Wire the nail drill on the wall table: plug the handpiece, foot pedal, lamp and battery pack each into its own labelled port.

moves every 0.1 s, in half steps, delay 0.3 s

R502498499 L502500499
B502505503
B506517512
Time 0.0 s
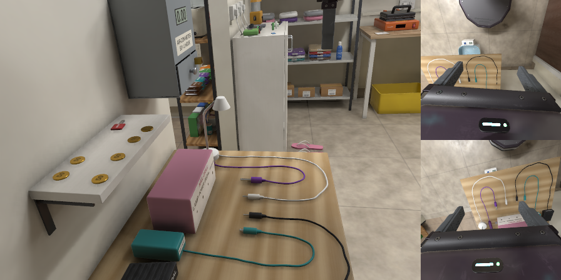C526 R561532421500600500466500406110e632453442 L574534337500600500466500406110e578438262

B512532522
L494500485 B516543530
B517547532
B515542529
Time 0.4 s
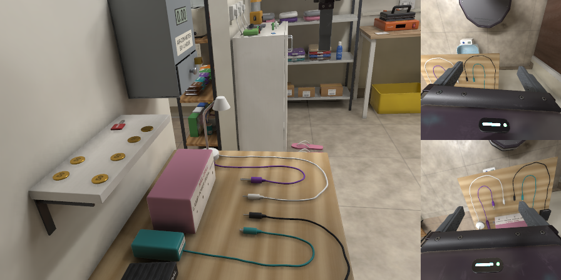C526 R557533417500600499468499405110e628453439 L572533333500600499468499405110e577438259

B511530521
B504514510
hold
hold
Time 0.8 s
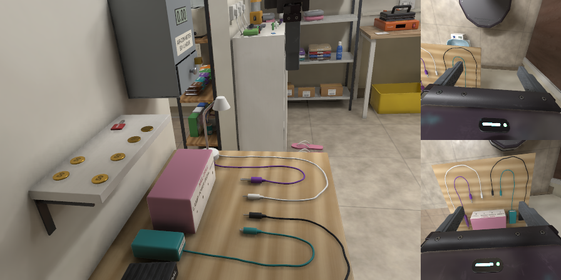C526 R532532386501600501478501403110e602453418 L556534304501600501477501403110e571439233

hold
hold
hold
R498498489
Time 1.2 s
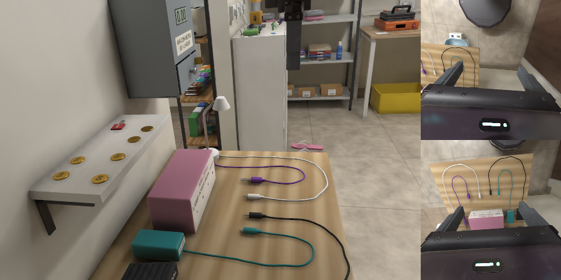C526 R535532389500600499477499403110e603453418 L559533308500600499477499403110e571438233

hold
hold
hold
hold
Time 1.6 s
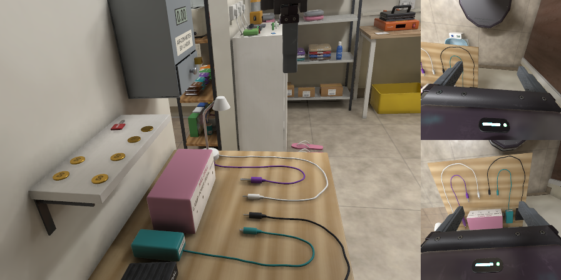C526 R533532387501600500478500403110e602453417 L557534305500600500478500402110e571439232

R500498500
R499496510501502502500
R501492525500504504500
R503488545500506507500
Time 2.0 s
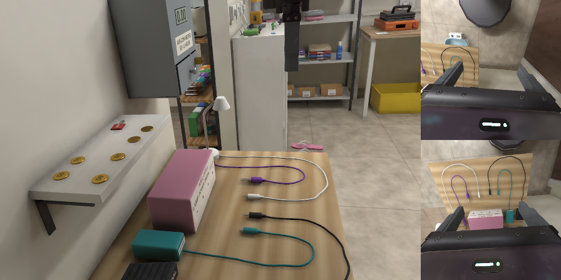C526 R534532388500600500478500403110e602453417 L557534306500600500478500403110e571438232

R504488562500508507500e532502516
R508488577499510510500e541502518
R511486586498512513500e552508525
R518490594498512513500e557516530
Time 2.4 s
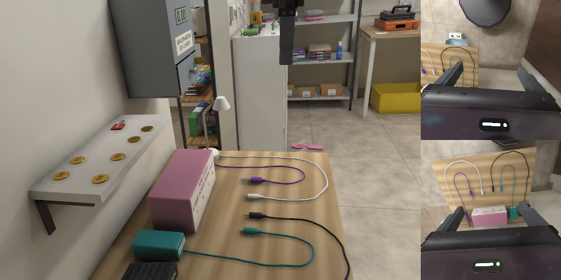C526 R534530397496600500473499404110e608453421 L557534306500600500478500403110e571439232

R526498601495512512500e560526532
R533506604494512513500e565534532
R538518601492512514500e565542532
R542532591491510512500e563554533
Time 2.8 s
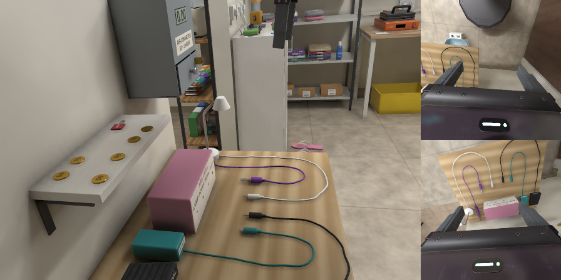C526 R537529418487599497465493407110e621457427 L557534306500600500478500403110e571438232

R544548579488508512500e558564531
R539564563486504513500e551574528
R533578548488504512500e543584526
R525590539491506508500e529588522
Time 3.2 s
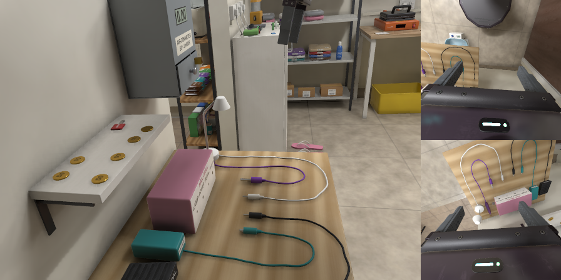C526 R545535437478597492460483410110e633466433 L557533306500600500478500403110e571438232

R515598530494508506500e515588517
R503602521497510502500e501588513
R494602506500508500500e485588511
R486600492502506496500e476590507
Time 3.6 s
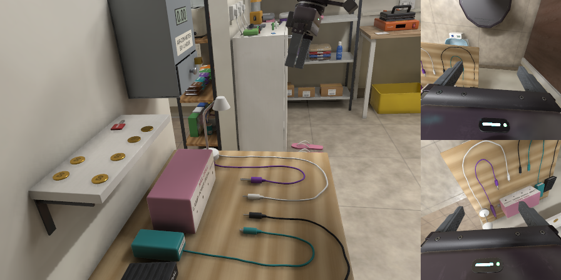C526 R550556449469594484458471414110e643489440 L557534306500600500478500403110e571439232

R473592477504500495500e460584503
R463584464506494494500e446574499
R458574455510490494500e441564495
R453562451512488493500e439552491
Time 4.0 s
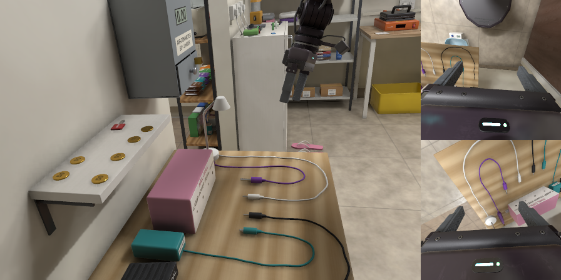C526 R546578448470594485454472416110e638508441 L557533306500600500478500403110e571439232

R452548449513486495500e434540490
R451536452514484496500e435534487
R454528457516484495500e436522486
R457518462517486497500e441516486
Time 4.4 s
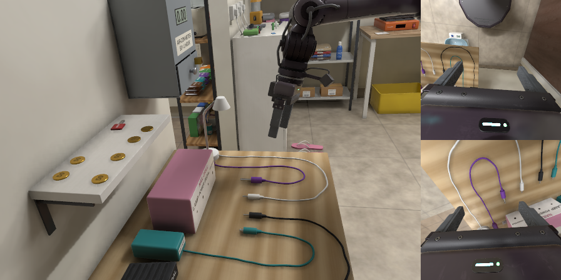C526 R536593438476597490461481410110e625519440 L557534306500600500478500403110e571438232

R460510468515486498500e449506488
R469506474513488499500
R475500480512490500500
R484498484509492499500
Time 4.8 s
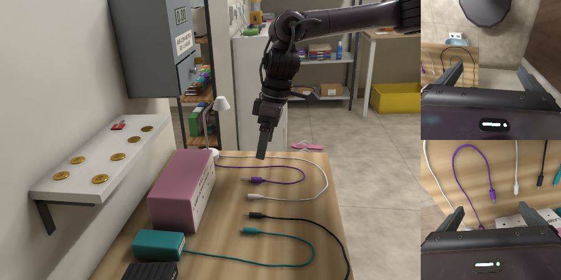C526 R526598430480598499472493404110e613522437 L557534306500600500478500403110e571439232

R491498489
R496498493503498501500
hold
hold
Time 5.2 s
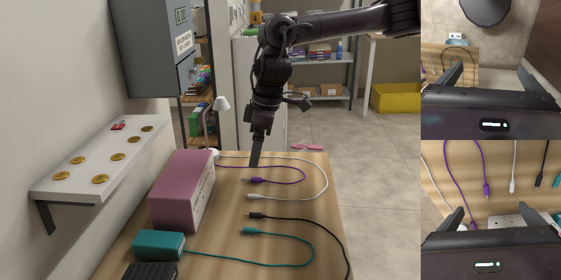C526 R521598427480598504478499403110e607523435 L557534306500600500478500403110e571439232

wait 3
R502496496
hold
hold
R501498497500500500460
R502506499500500500460
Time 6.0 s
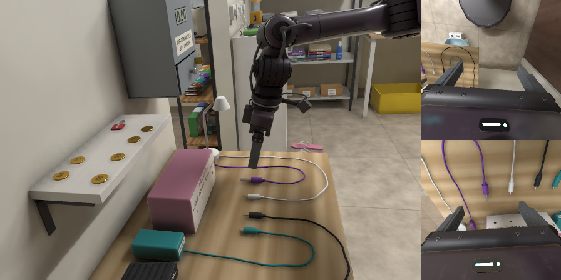C526 R521598426480598505478500402110e608523435 L557534306500600500478500403110e571439232

R504516502500500500460
R505528504e496504498
R504538507500500500460e496504498
R505544509500500500460
R505548509500500500460
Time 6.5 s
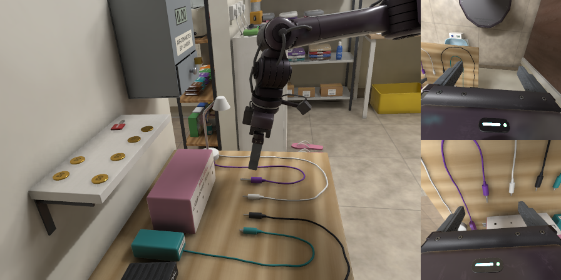C526 R521601427480598504478500402093e608524435 L557534306500600500478500403110e571439232

R503548505501500502460
R503544501501500502462
R503538501
R502528499
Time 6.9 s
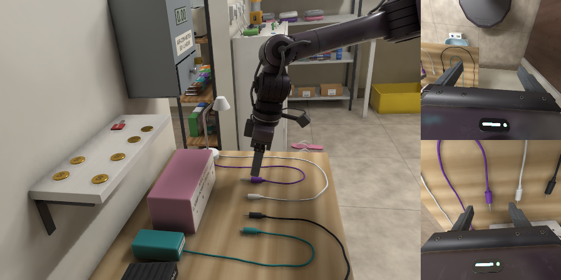C526 R522611429480598504478500402059e608527434 L557534306500600500478500403110e571439232

R501518497
R501510497
hold
hold
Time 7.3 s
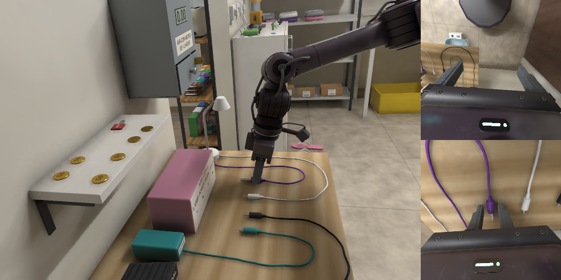C526 R522619429480598504478500402028e607529433 L557534306500600500478500403110e571439232

hold
R502498499500500500472
hold
hold
hold
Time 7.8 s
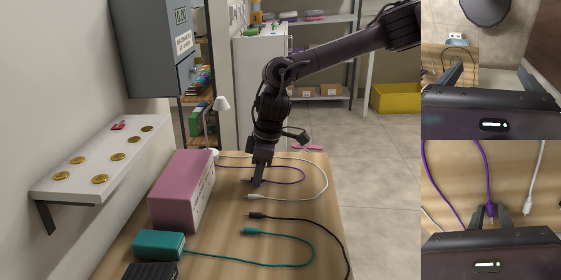C526 R522620429480598505478500402028e607530433 L557534306500600500478500403110e571439232

hold
hold
R501488497
R501472497
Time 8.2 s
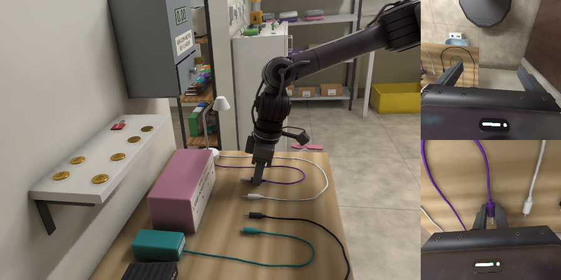C526 R522620430480598504478500402015e607530433 L557534306500600500478500403110e571439232

R487460494
R463460484
R447472485
R442486492
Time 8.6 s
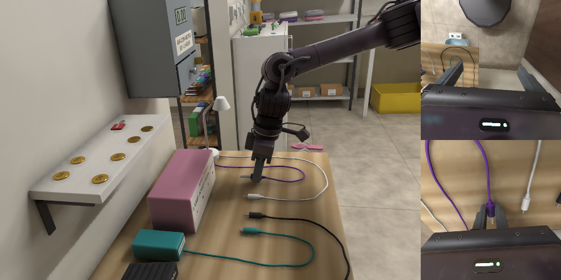C526 R521615429479598504478500402015e607528433 L557534306500600500478500403110e571439232

R452496498
R468498500
R485496502
R497496499
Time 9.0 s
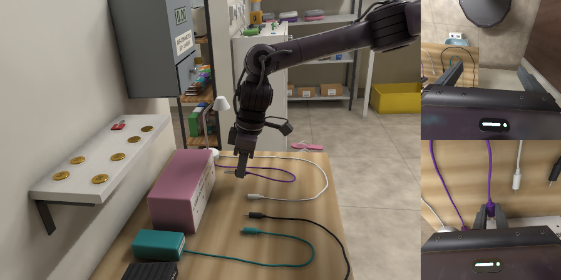C526 R509612427480598504478500402015e596529428 L557534306500600500478500403110e571439232

hold
hold
hold
R496500500
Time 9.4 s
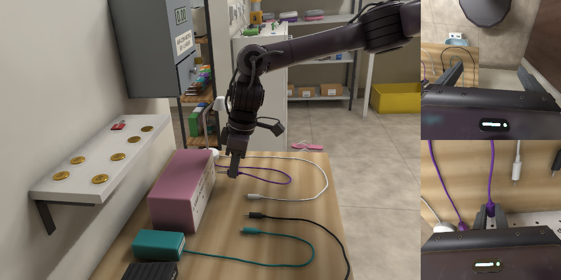C526 R507612428480598504478500402015e594529427 L557533306500600500478500403110e571439232

R489500502
R487498501
R487496501
R485496502
R480496502
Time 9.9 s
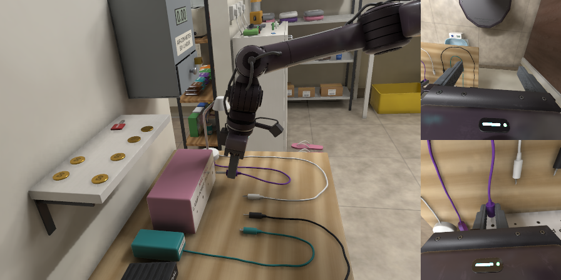C526 R505613428480598504478500402015e591529425 L557534306500600500478500403110e571439232

R477496504
R477496504
R474496503
R474496503
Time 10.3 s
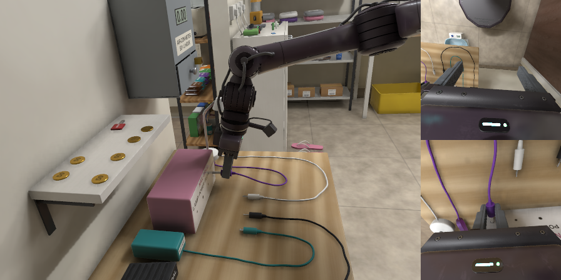C526 R501612429480598504478500402015e587528422 L557534306500600500478500403110e571439232

R471496505502502503500
R469496506
R475494505
hold
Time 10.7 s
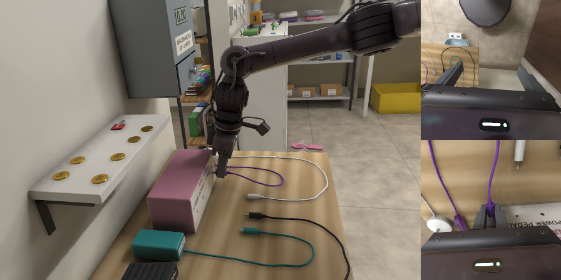C526 R499612430482598504478500402015e583527419 L558533306500600500478500403110e571439232

R489494502
R497494499
R501494497
R505494497
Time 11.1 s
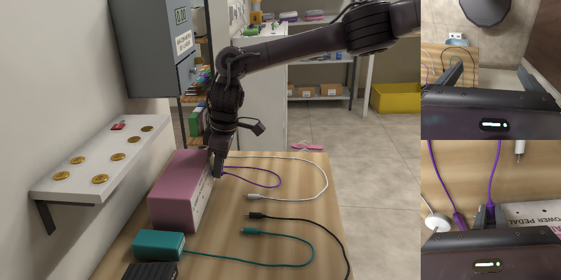C526 R497612431482598504478500402015e580527417 L558533306500600500478500403110e571439232

hold
hold
R502494496501500502513
hold
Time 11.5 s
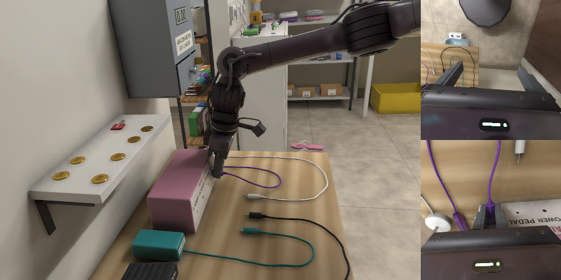C526 R497613430481598505478500403015e583527419 L557534306500600500478500403110e571439232

hold
hold
R508496498
R516486495
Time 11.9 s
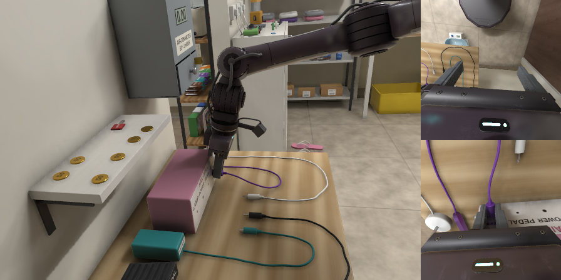C526 R497612430480598505478500403025e583527419 L557534306500600500478500403110e571439232

R527472491
R542462480
R555462468e546492536
R560482451
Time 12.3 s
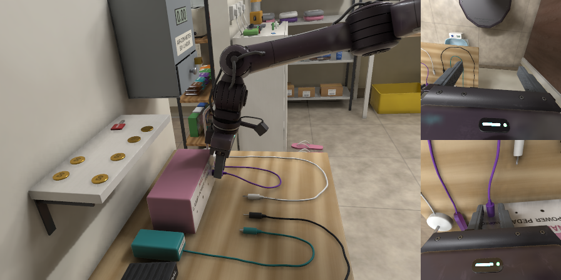C526 R499610430480598505477501403028e587527423 L557534306500600500478500403110e571439232

R555502440
R549516441
R540520449
R530520464
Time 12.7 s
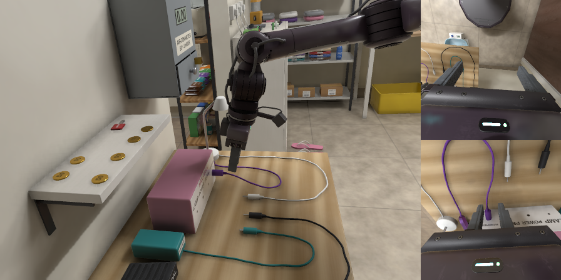C526 R510605422480598505477501403028e598527430 L558533306500600500478500403110e571439232

R519518477
R509510488
R504504495
hold
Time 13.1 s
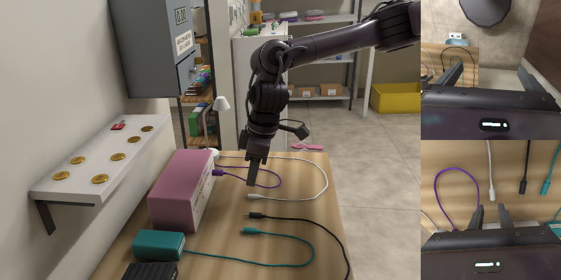C526 R518609413480598505477501403028e602530431 L557534306500600500478500403110e571439232

R502498499
R501500497500500500497
R499510498
R500524500
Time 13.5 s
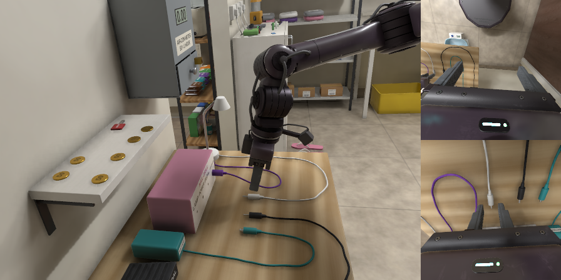C526 R519611412480598505478500403028e602530430 L557534306500600500478500403110e571439232

R500534500
R499538498
R499530498
R502516499
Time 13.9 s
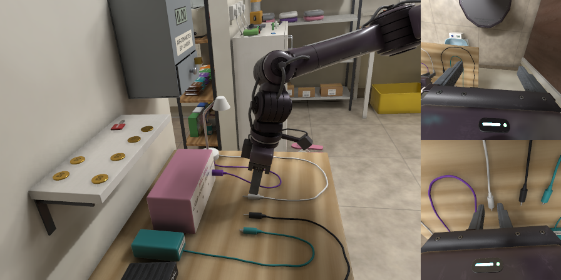C526 R518616412480598505477500403025e602532429 L557534306500600500478500403110e571439232

R501504497
hold
hold
R502498499
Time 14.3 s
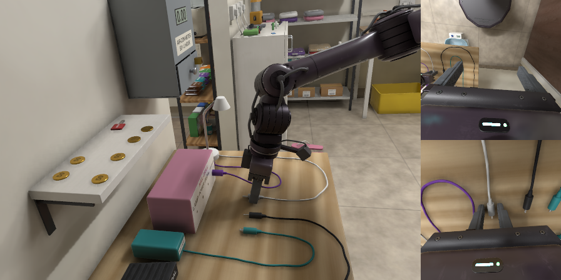C526 R518620412480598505478500403025e601534428 L557534306500600500478500403110e571439232

R502498499500500500475
hold
hold
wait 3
R501494497
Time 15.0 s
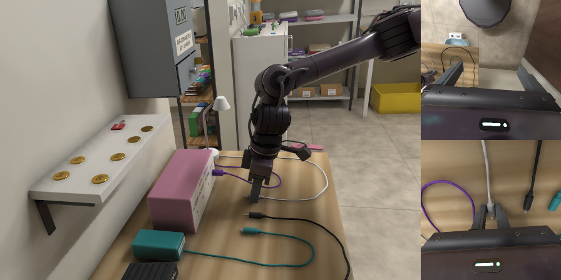C526 R518621412480598505478500403013e601534428 L557534306500600500478500403110e571439232

R502480499
R502464499
R500444496
R496432486
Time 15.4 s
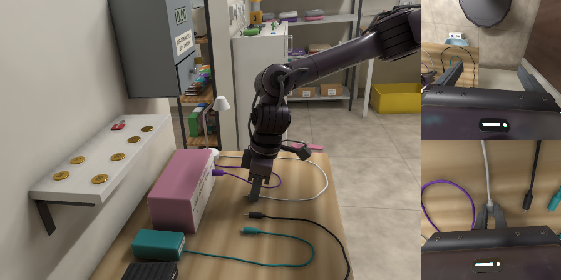C526 R518619412480598505478500403012e601533429 L557534306500600500478500403110e571439232

R480444458
R465468432e447498473
R455486419500500500500e436502461
R452498417e431496457
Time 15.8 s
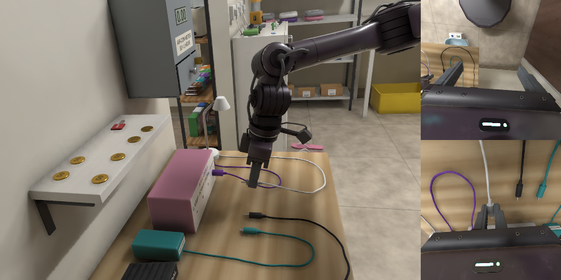C526 R516607408480598505478500403012e599530429 L558533306500600500478500403110e571438232

R451512427e435498452
R447520445e442504448
R452526473
R460526498
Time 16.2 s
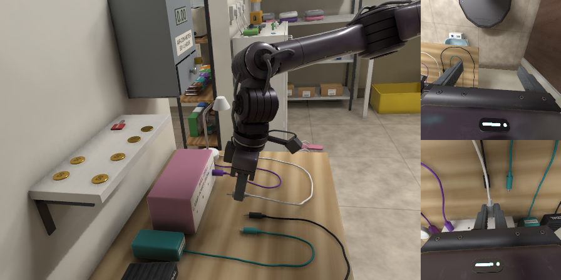C526 R505607391480598505478500403012e585530420 L557534306500600500478500403110e571438232

R469516506
R480504505
R490498503
hold
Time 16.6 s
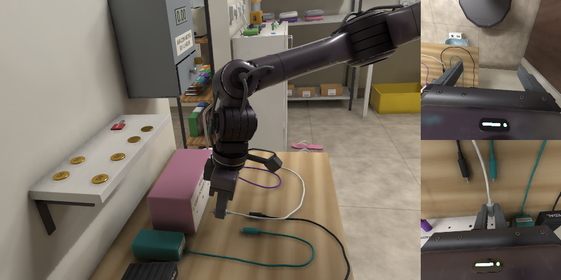C526 R495612389480598504478500403012e578531412 L557534306500600500478500403110e571438232

hold
R497498502
R489496504
R486496504
R487498501
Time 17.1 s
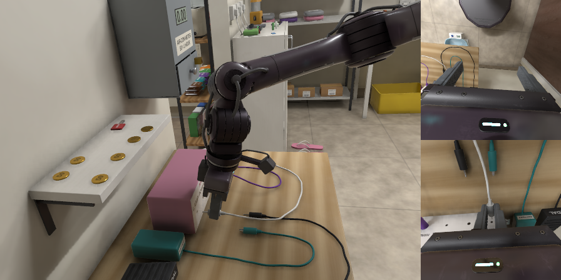C526 R494612389480598505478500403012e576530411 L557534306500600500478500403110e571438232

R487498501
R486496504
R483494503
R480494502
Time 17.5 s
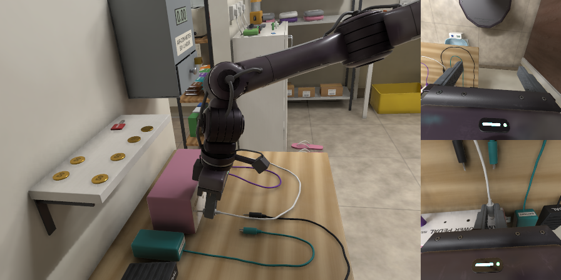C526 R491612390480598505478500403012e574530408 L557534306500600500478500403110e571438232

R480494502
R479494503
R479494503
hold
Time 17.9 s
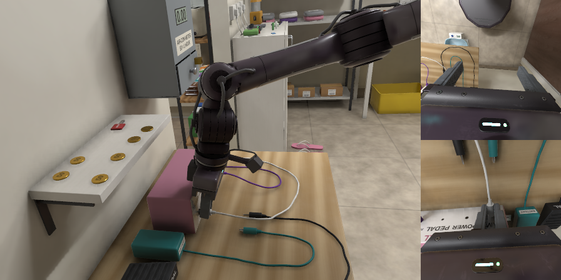C526 R488612391482598504478500402012e571529405 L558533306500600500478500403110e571438232

R489494502
R496494500
R501494497
R503494498
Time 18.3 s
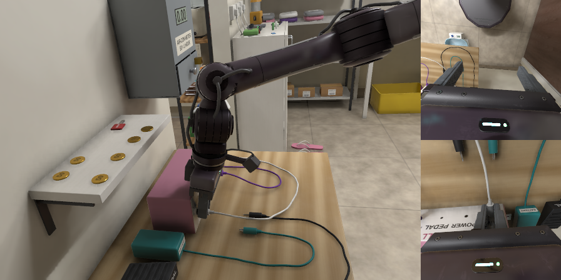C526 R488612391482598504478500402012e571528404 L558533306500600500478500403110e571438232

R505494497
hold
hold
R502494496500500500513
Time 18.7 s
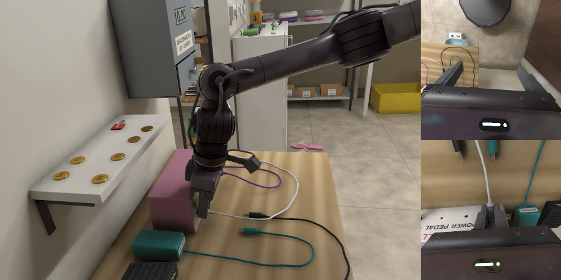C526 R488612391480598504478500403012e572529406 L557534306500600500478500403110e571438232

hold
hold
hold
R504496500
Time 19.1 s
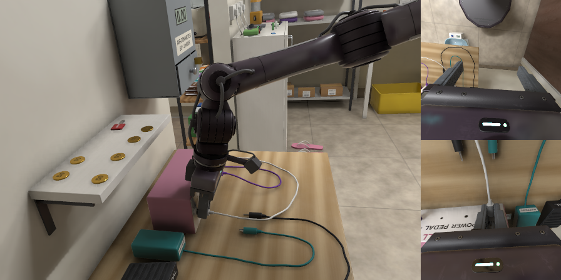C526 R488612391480598505477500403012e572529406 L557534306500600500478500403110e571438232

hold
R504498500
R517484497
R529470495
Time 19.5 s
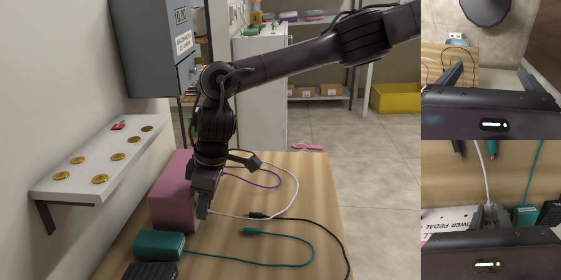C526 R488611391480598505478500403025e572529406 L557534306500600500478500403110e571438232

R548464495
R566466498
R579482509
R583504516e561504553
